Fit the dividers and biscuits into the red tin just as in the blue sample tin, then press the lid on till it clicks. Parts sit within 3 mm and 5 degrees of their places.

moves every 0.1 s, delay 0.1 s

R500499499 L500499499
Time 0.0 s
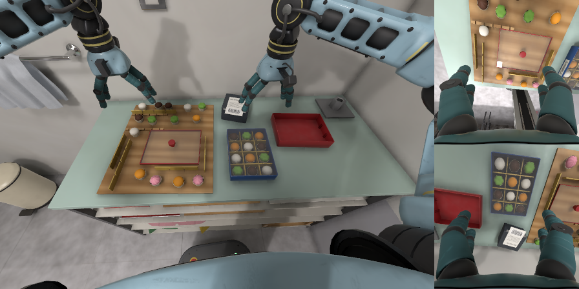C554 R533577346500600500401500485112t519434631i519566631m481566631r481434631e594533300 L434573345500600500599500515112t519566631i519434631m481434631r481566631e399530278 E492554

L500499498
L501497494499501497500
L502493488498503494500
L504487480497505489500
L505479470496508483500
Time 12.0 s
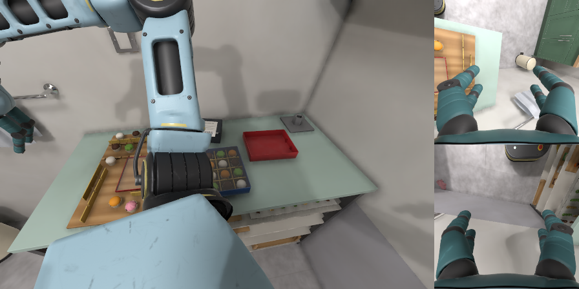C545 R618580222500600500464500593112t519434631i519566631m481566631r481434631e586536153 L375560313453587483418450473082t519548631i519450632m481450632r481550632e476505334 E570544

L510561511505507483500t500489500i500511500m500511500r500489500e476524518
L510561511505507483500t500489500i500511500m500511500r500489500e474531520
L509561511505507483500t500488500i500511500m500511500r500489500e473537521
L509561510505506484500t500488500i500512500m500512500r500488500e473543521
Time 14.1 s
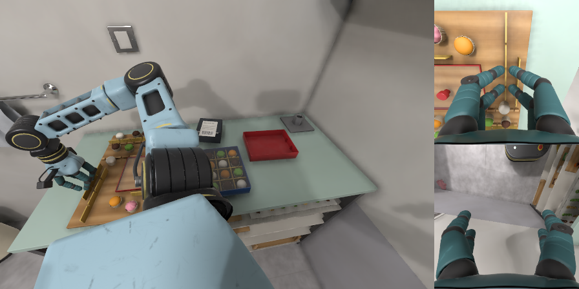C545 R618580222500600500464500593112t519434631i519566631m481566631r481434631e587536153 L385618324500600500401500487006t519511631i519489631m481489631r481511631e455545349 E570544

L501519498e498514501
L501527498501501500500e497519501
L501531498
L500528498
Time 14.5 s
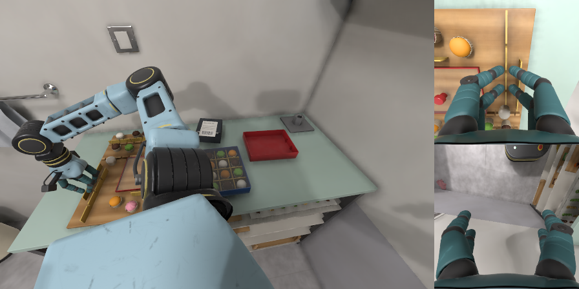C545 R618580222500600500464500593112t519434631i519566631m481566631r481434631e586536153 L385624324500600500401500487006t519511631i519488631m481488631r481512631e454549350 E570544

L500519499500500500500
L500511499
hold
hold
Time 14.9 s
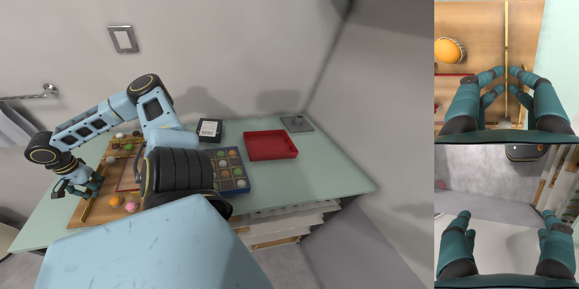C545 R618580222500600500464500593112t519434631i519566631m481566631r481434631e587536153 L386631324500600500401500488006t519511631i519488631m481488631r481512631e453553349 E570544

hold
hold
L500500499t500495500i500505500m500505500r500495500
L500501499
L500502499t500495500i500505500m500505500r500495500
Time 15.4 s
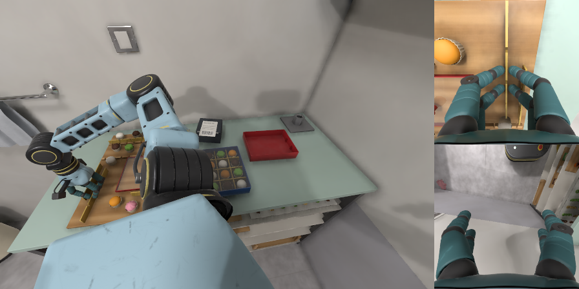C545 R618580222500600500464500593112t519434631i519566631m481566631r481434631e587536153 L386632323500600500401500488003t519509631i519490631m481490631r481510631e453553349 E570544

Lt500499499i500502499m500502499r500498499
Lt500495497i500508496m500508496r500493496
Lt500491495i500514493m500513493r500487493
L499498499t500489495i500516492m500516492r500484492
L499492499
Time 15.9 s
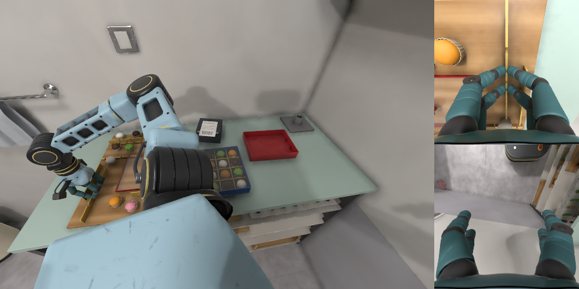C545 R618580222500600500464500593112t519434631i519566631m481566631r481434631e586536153 L386632323500600500401500488000t519507630i519492631m481493631r481507631e453553349 E570544

L499479499
L501466500t500491496
L506458501500501500500r500486493
L514457505500504500500
